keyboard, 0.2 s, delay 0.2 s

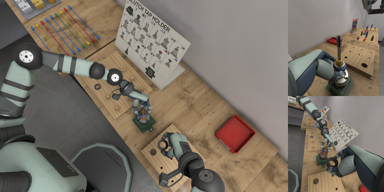R 50 578 61, -44 90 4, 9 0 100, 17, tips 13 19 104, 13 60 106, 5 38 53, -8 37 47. L -23 714 210, 9 71 -70, -99 0 -14, 18, tips 14 -18 104, 13 -59 105, 6 -38 53, -8 -36 46. Base. Camera 847, -3 93 38, 100 3 0

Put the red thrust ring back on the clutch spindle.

R> x15 L> a1 f12 s1 x15
